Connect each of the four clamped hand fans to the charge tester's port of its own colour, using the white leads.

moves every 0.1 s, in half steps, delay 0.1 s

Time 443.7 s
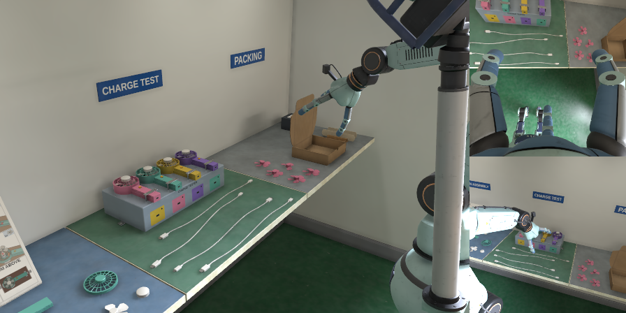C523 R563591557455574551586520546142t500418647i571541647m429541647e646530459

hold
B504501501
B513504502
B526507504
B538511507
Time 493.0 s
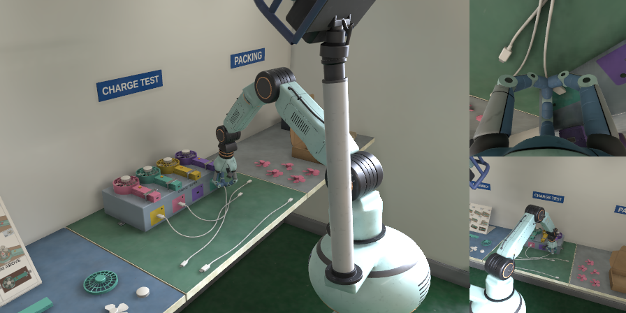C523 R482689628490598517406486529000t500494633i507503633m495502633e525569565

R494500504
R496500502
R498500500
R500500500
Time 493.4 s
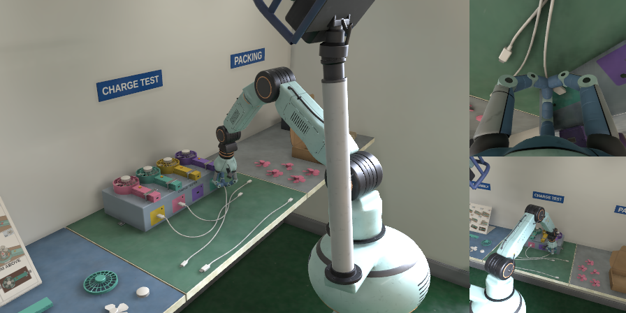C523 R482689628490598517406485529000t500494632i507504633m495502633e525569565

R500498500
hold
hold
hold
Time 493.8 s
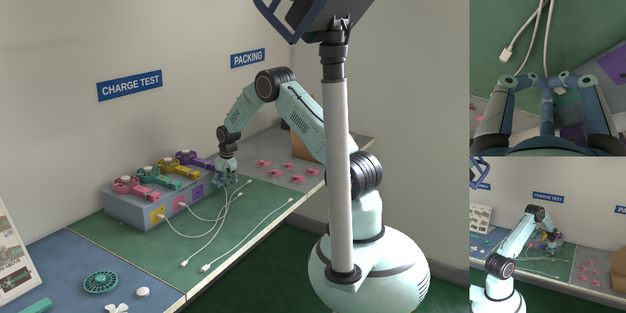C523 R482689628490598517406485529000t500494632i507504633m495502633e525569565

hold
R502500498
R504500496
Rt500519483i475486473m524486473
Ri474485472m525486472
Rt500520481i474485470m526485470
hold
Rt500520482
Rt500513487i480489479m519489479
Rt500500496i495497493m504498493
Rt500490500i507504499m492505499
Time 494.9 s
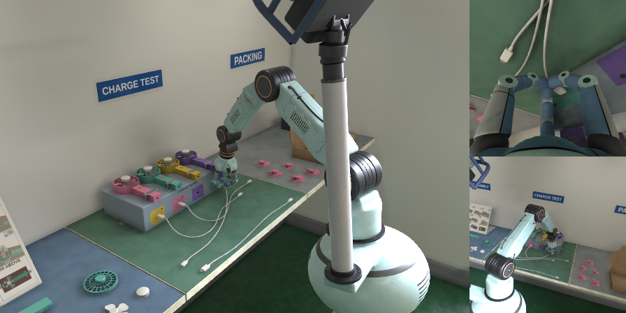C523 R482689628490598518406485529000t500493631i508504632m494503632e526568565

R502500498t500488501i509505500m490507500
Rt500488502i509505501m489507501
Rt500495501i505503501m494503501
Rt500499500i501501500m498501501
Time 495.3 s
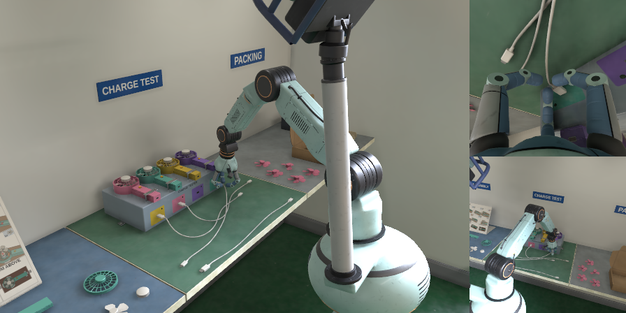C523 R483689628490598517406485529021t500481633i516509633m484509632e526568565

Rt500501500
Rm501500500
R502502498t500501500
R504500496
R508496494
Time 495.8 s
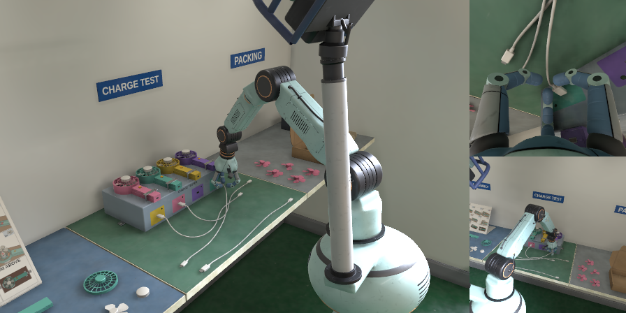C523 R483689627490598517406485529020t500482633i515509633m485509633e526568565

R514476490
R520456480500496500500
R531454451498482498500
R539466425496470496500
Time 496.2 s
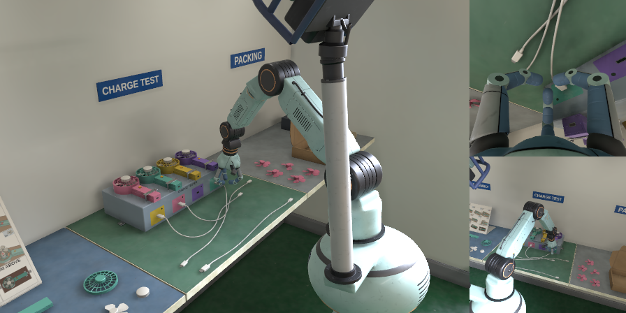C523 R489681619489598516403486521020t500483633i515509633m485509633e530560560

R540474413496464496500
R540478409496462496500
R534482405496462496500
R522486402496460494500
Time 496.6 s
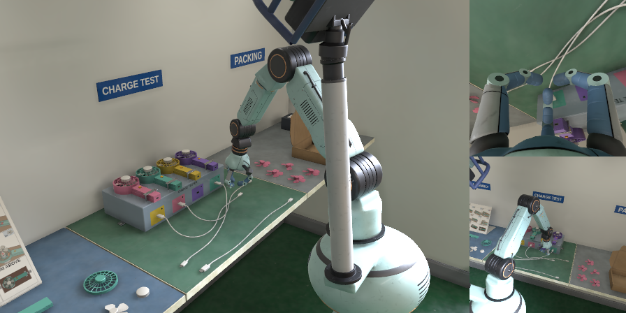C523 R496677599488599511401489493020t500483633i515509633m485509633e536548550

R504492400496460494500
R492496396496460494500
R482498398498460494500
R476500398498460494500
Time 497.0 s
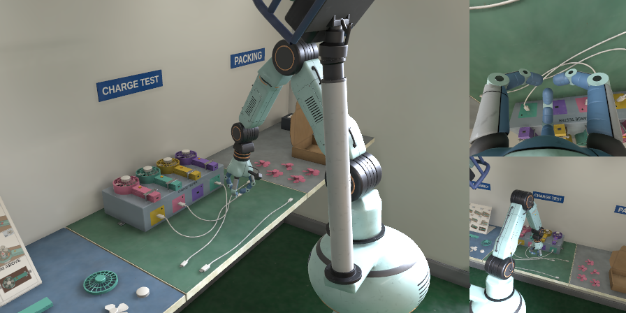C523 R494676577490599506407493464020t500483633i515509633m485509633e536542540

R474502398498462494500
R474502398498462494500
R474502398498462494500
R474500398498462496500
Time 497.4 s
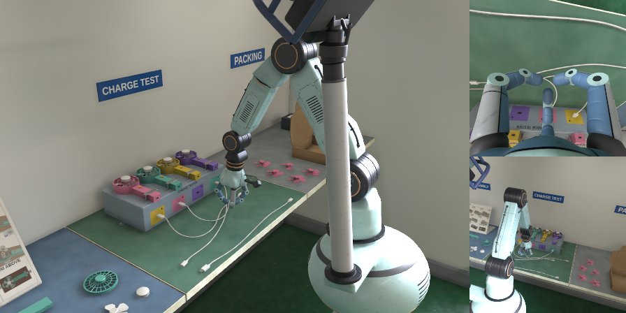C523 R489676558493600503419496442020t500483633i515509633m485509633e534540531

R472500397498462496500
R474502396498462494500
R474502398498462494500
R474502400498462496500
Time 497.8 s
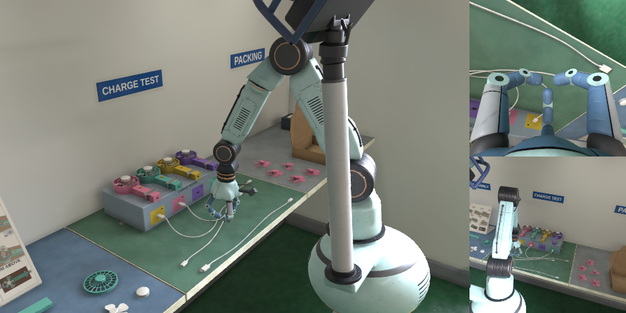C523 R484676536496600501438499421020t500483633i515509633m485509633e530540523

R470502399498462496500
R468506405498464496500
R464510417498470496500
R463514435498478496500
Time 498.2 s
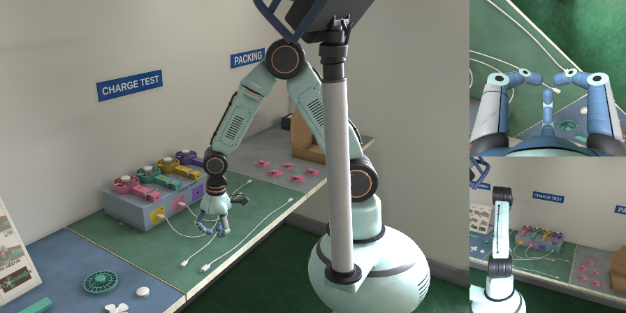C523 R476678514500600500463500407020t500483633i515509633m485509633e525542515

R471512457498486498500
R479508474500492500500
R490504488
hold
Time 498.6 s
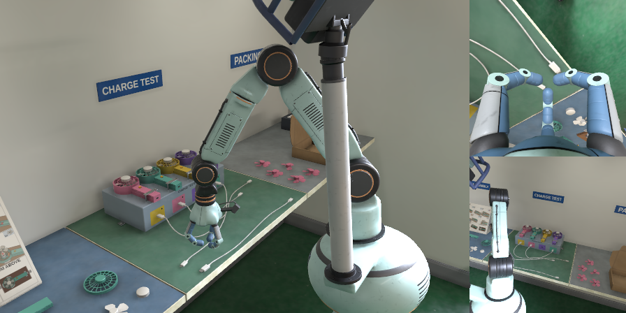C523 R472679509501600501468501405020t500483633i515509633m485509633e520545512

hold
R500500500
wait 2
R504526506
R508550512498500500500
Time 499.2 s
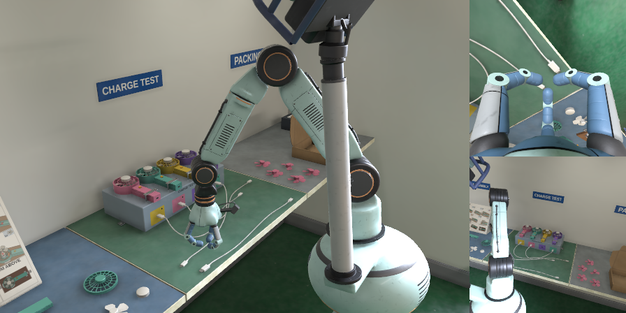C523 R472681509500600500468500405020t500483633i515509633m485509633e519546513

R510562514
R510562514
R506552506
R502540502
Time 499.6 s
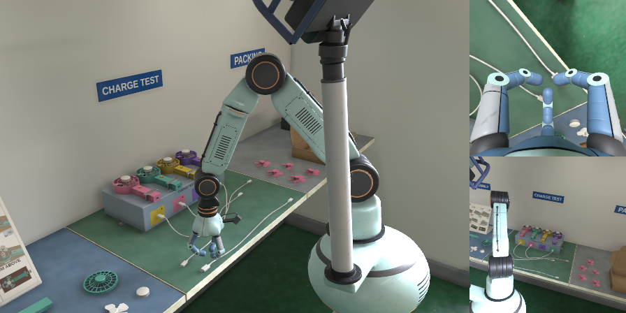C523 R474694511500600499468500405020t500483633i515509633m485509633e511553514

R498524500
R498514498
R500510498
R500510498
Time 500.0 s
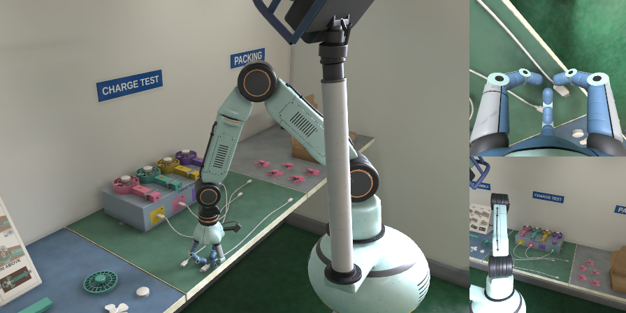C523 R474698511500600499468500405020t500483633i515509633m485509633e508556514

hold
hold
Rt500504500i496497500m504497500
hold
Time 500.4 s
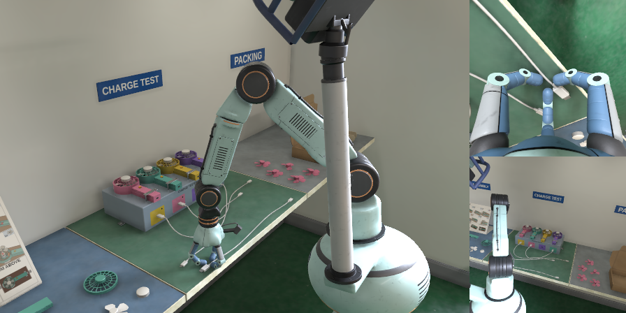C523 R474699511500600500468500405018t500484632i515509632m485509632e507556514

Rt500504500
Rt500504500i496498500m504498500
R500502502t500504500i496498500m504498500
Rt500504500i496498500m504498500
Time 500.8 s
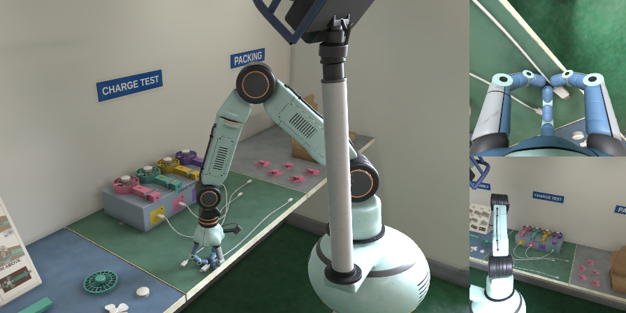C523 R474699511500600499468500405007t500489632i510506632m490506632e507556514

Rt500504500i496497500m504498500
Rt500504500i496497500m504498500
Rt500505500i496497500m504498500
R500502500t500505500i495497500m505498500
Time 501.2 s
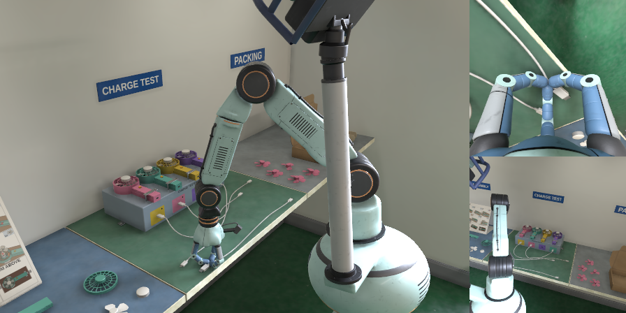C523 R474698511500600499468500405002t500492634i508506634m493504634e508556515

R500502500t500500499i500499499m505497499
Rm506497499
Rt500506495i493495494m507496494
R500502500t500515490i482490485m516491485
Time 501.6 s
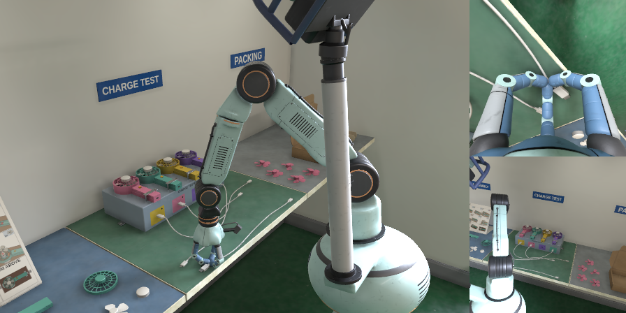C523 R474698511500600499468500405000t500492633i510505634m495502634e508556515

Rt500521483i473486473m523487473
R500500500t500522481i472484469m526486469
Ri473484470m526486470
R500502500t500519484i475485473m524486473
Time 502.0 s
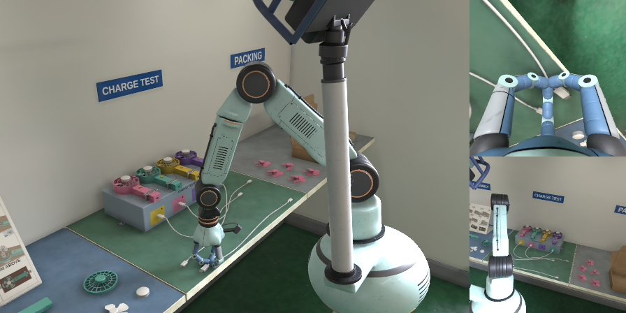C523 R474699511500600499468500405000t500494632i507504633m495503633e508556515

Rt500516487i479487479m521488479
R500502500t500512491i483490485m517490485
Rm516491485
Rt500514489i481489482m519489482
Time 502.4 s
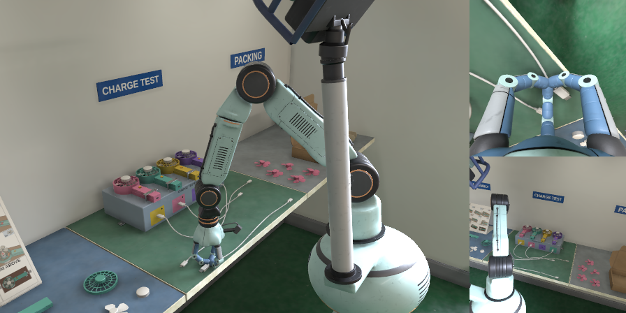C523 R474699511500600499468500405000t500495632i507504633m495503633e508556515

Rt500516487i479487479m521488479
Rt500518485i477486475m523487475
Rt500520483i475485472m525486472
Rt500520482i474485470m525485470
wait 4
R500486500
R502472502
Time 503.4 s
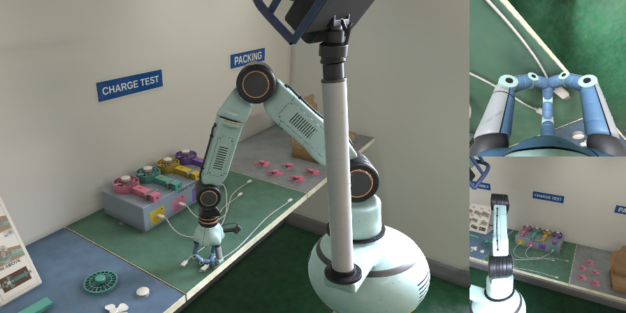C523 R474697511500600499468500405000t500495632i507504633m495503633e508555514

R506464506500506500500t500519483i475485472m524486473
R510460514498514502500t500516487i479487479m521488479
R517452528498526502500t500512491i483490485m517491485
R523446546498536502500t500510493i486491488m514492489
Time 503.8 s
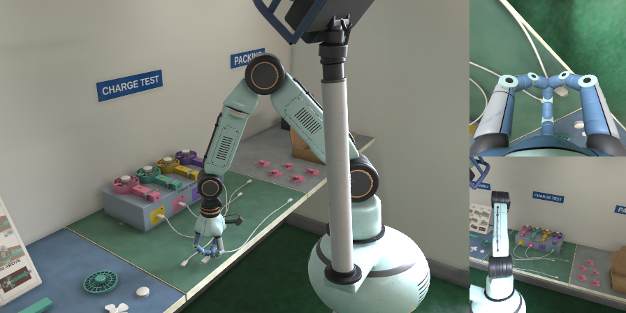C523 R476688514499600499458498409000t500494632i507504633m495503633e516548516

R521460570498544502500m514492488
R514476590498552502500
R504492600500552504500i485491487
R500500602500550504500t500512491i484491485m515492486
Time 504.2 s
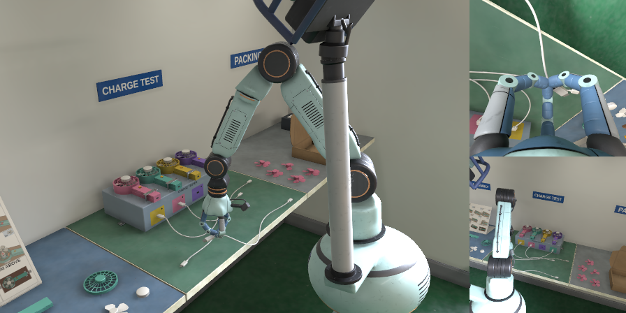C523 R479683535495600498425495434000t500494633i507504634m495503633e524544524

R502504604500550504500t500514489i481489482m518490483
R500504604500550504500t500512491i484491485m515491486
R500502604500548504500t500513489i482489482m518490483
R500502602502548504500t500515487i479488479m520489480
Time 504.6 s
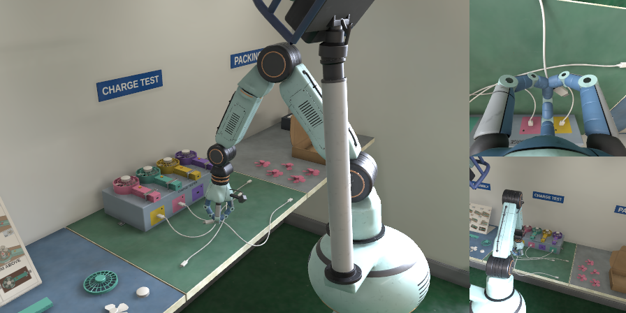C523 R479683557492600500406492466000t500494633i507504634m495503633e525547534

R500504602502550504500t500512490i483490484m516491485
R500504600500550504500
R502504602500548504500t500511491i484491485m515491486
R500504600502548504500t500511492i485491486m515492487
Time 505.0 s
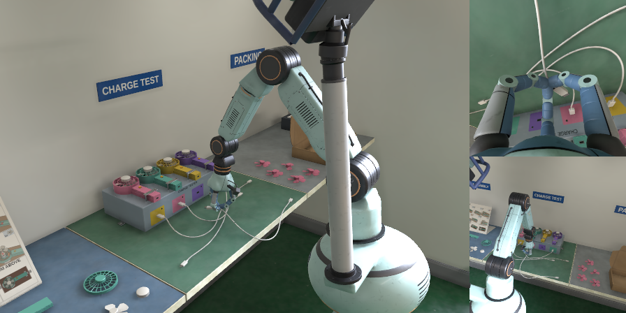C523 R479684577490599503401490498000t500494633i507504634m495503633e525551543

R496508586502542504500i485491487m514492488
R491514572502538504500t500513490i483490484m516491485
R487520560502532504500t500514489i480488481m519489482
R485522552502528502500t500513490i483490484m516491485
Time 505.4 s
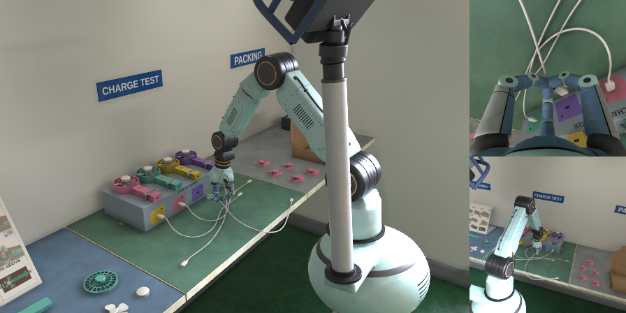C523 R478687593489599506404487526000t500494633i507504634m495503633e524557551

R483518538502520502500t500510492i485491487m514492488
R483510526502512502500
R484504518
R486500512
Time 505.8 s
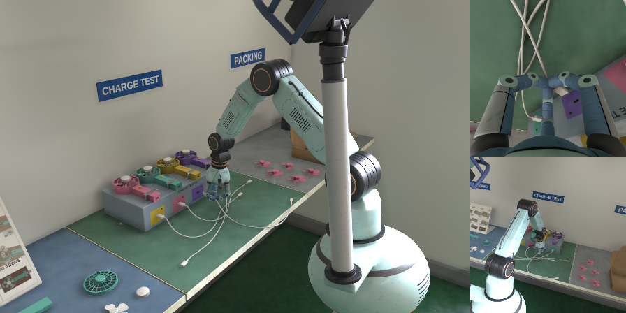C523 R474690600489599508408487536000t500494633i507504634m495503633e521562554

R490500506
hold
R498500500
hold
hold
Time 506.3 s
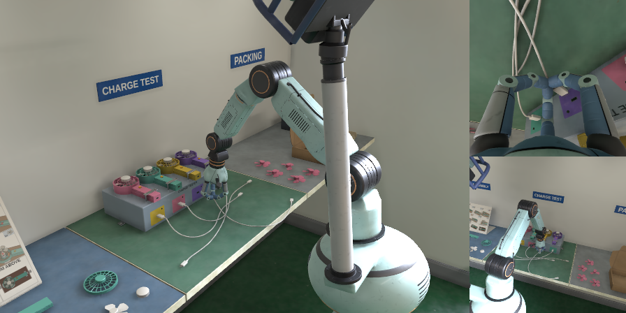C523 R473689601489599509408486536000t500494633i507504634m495503633e521563555

hold
R492498504502498496500
R484496510506498494500
R482496512506498494500
R484498510504498496500
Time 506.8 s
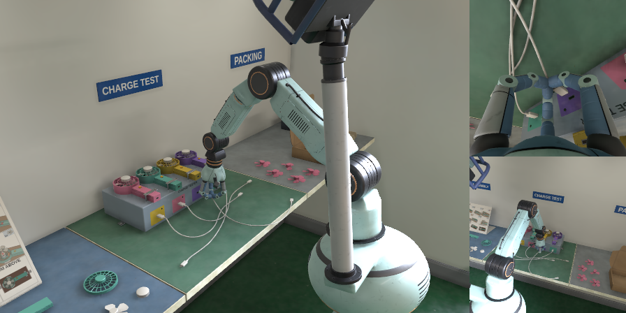C523 R470689603492599512407489534000t500494633i507504634m495503633e519564554

R488500508
R492500506
R494502506
R496504504
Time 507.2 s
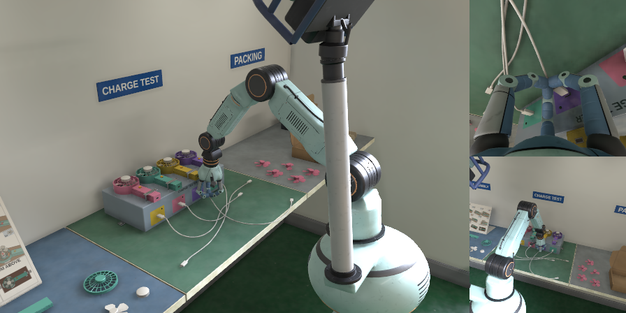C523 R468689604493599512407489534000t500494633i507504634m495503633e518566555

R498504504
R498502504
R496500504
R496500504
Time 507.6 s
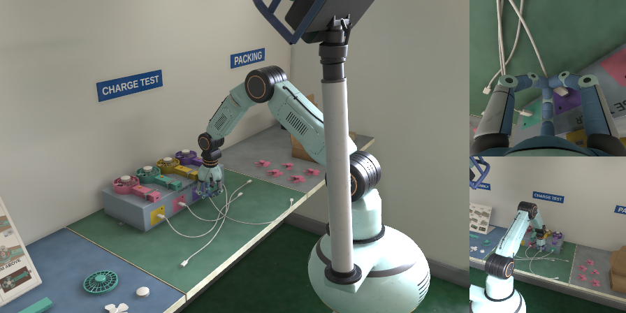C523 R468690605493599512407489534000t500494633i507504634m495503633e517566555

hold
Rt500513490i483490484m517491485
Rt500515489i480489481m519490482
Rt500517486i478488477m521488478
R496498502t500519483i475486472m524487473
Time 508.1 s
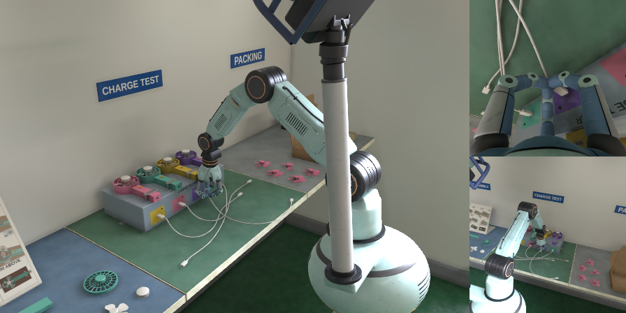C523 R468690605493599512407489534000t500494633i507504634m495503633e517567555

R494498502t500521481i473485469m526486470
R490496502
R488496504
R488496506i474485470
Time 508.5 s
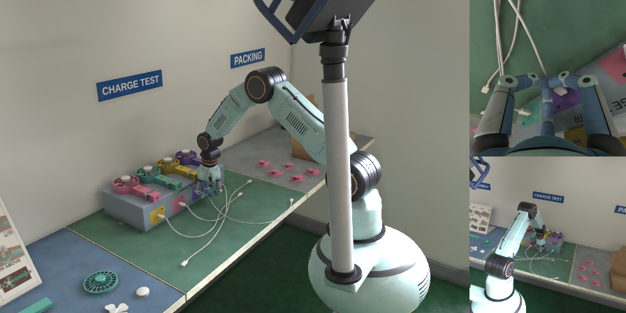C523 R467689605493599512407489534000t500494632i507504633m495502633e517567555

R486498508
R486500510
R486500512
R484498512
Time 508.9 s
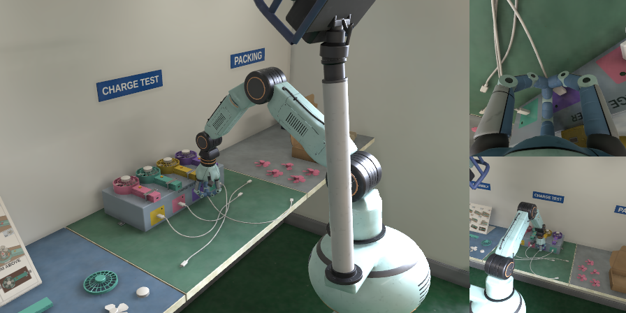C523 R466689606493599512407489534000t500494632i507503633m495502633e517568555

hold
hold
hold
hold
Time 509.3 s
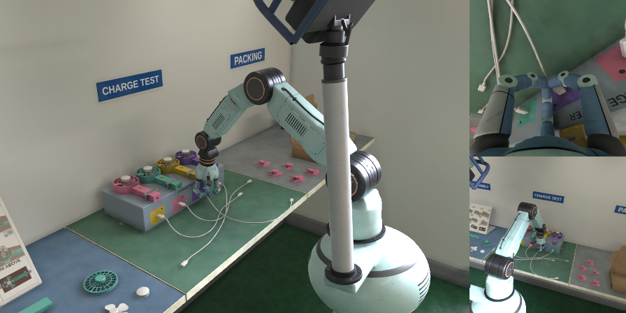C523 R465689606493599512407489534000t500494632i507503633m495502633e516568556

R494500504
R498500502
R500500500
R502500500
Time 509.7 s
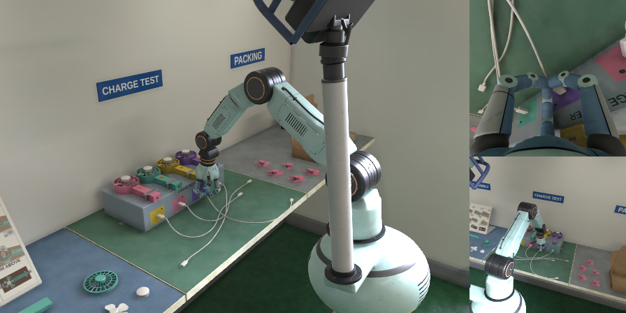C523 R466689606493599512407489534000t500494632i507503633m495502633e517567555

R500500500
hold
Rt500519484i476486473m524487474
Rt500521482i474485470m526486471
hold
R502498498
R504498496m526486470
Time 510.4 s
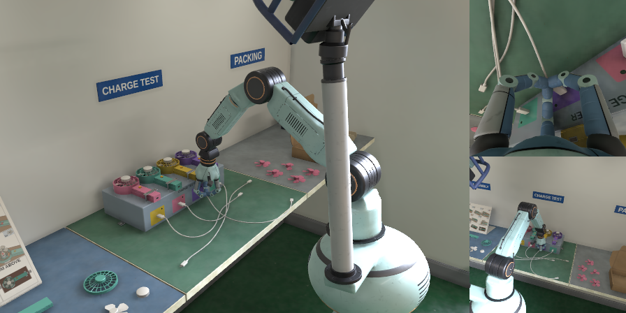C523 R466689606493599512407489534000t500495633i507504634m495503633e517567555

hold
Ri473485469
hold
hold
hold
hold
hold
Rm526485469
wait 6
Rt500518483i475486473m524486473
Rt500507491i487493485m512493486
Rt500493499i502502496m496502497
Rt500488500i508505499m490505499
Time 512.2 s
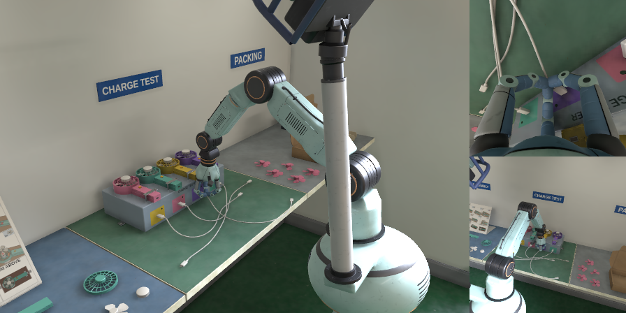C523 R466689606493599512407489534001t500492631i509505632m493504631e517567555

Rt500487502i508506500m489506501
Rt500491502m492505502
Rt500497500i503502501m497502501
hold
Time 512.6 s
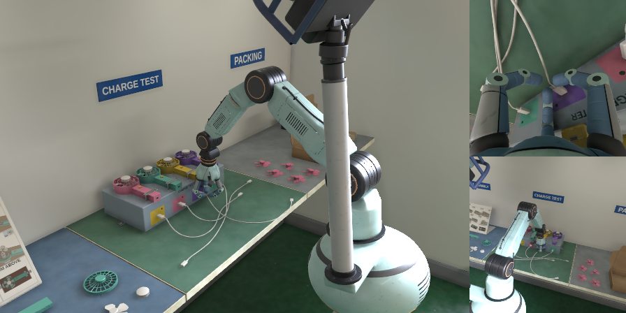C523 R466689606493599512407489534021t500481633i516509633m484509633e517567555

Rt500501500i499499500
R502500498t500501500
R504500498
R504500498
R510488492500498500500
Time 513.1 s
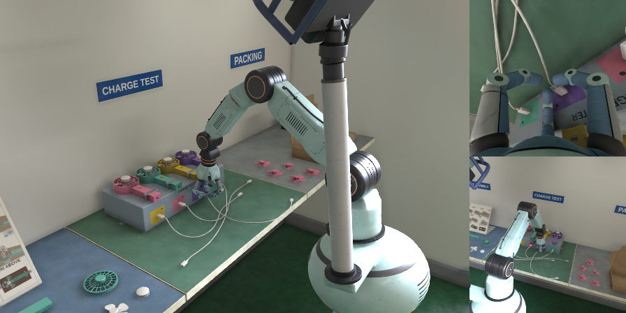C523 R467689605493599512407489534019t500482633i515509632m485509633e517566555

R518464484500496500500
R525450461500484498500
R531456433498464498500
R530468411496448496500
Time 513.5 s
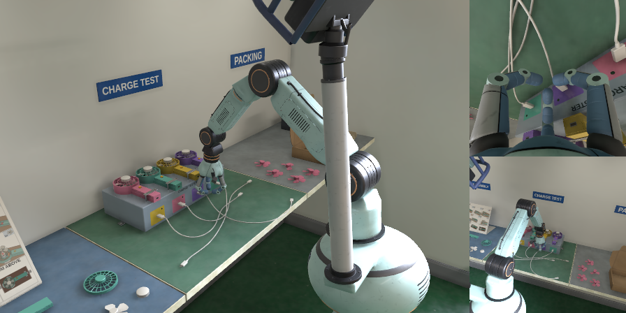C523 R471681599492599511404489525019t500482633i515509632m485509633e523556549

R522476402496442494500
R510482396496438494500
R494490394498438494500
R480496394498438494500
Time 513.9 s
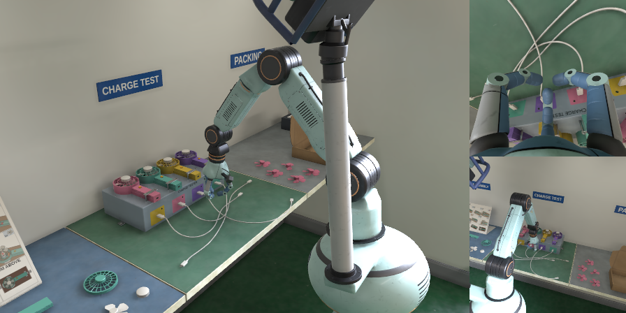C523 R474676575492600505403493476019t500482633i515509632m485509633e526548539

R470500395498440494500
R468502395498440494500
R468502397500442496500
R468500397500442496500
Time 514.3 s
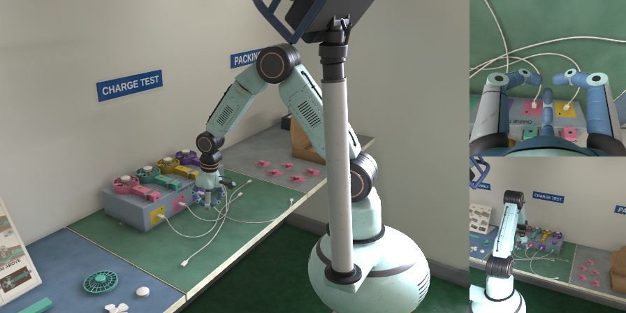C523 R468676554494600502420497440019t500482633i515509632m485509633e523547530

R470500397498440494500
R470502397498440494500
R466502397498442496500
R464506405498448496500
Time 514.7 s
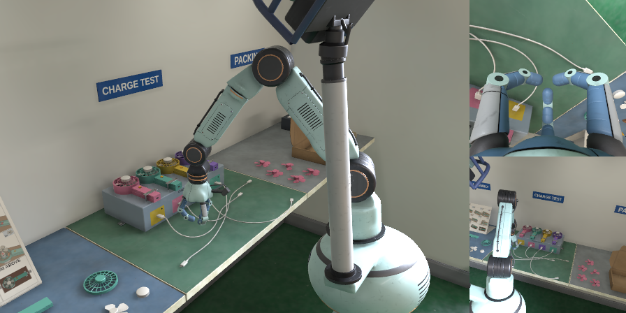C523 R461676529498600500459499409019t500482633i515509632m485509633e518548521

R464512419500456496500
R467514441500468498500
R475512462500482500500
R486508480500490500500
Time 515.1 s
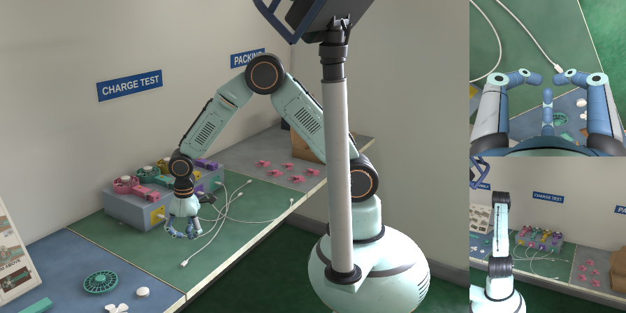C523 R454679516501600500483500402019t500482633i515509632m485509633e512552515

R494504492
hold
hold
hold
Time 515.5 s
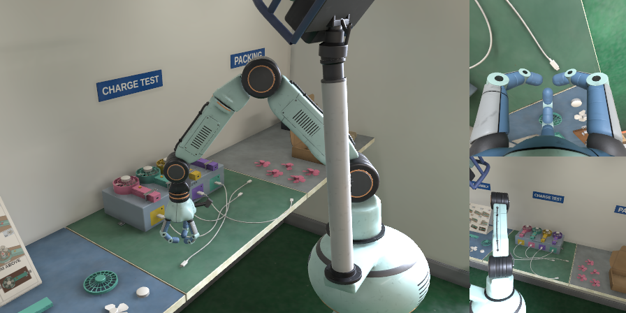C523 R453680515501600500485500401019t500482633i515509632m485509633e511552514

hold
R504524506500502502500
R510550512500504502500
R512564514498504500500
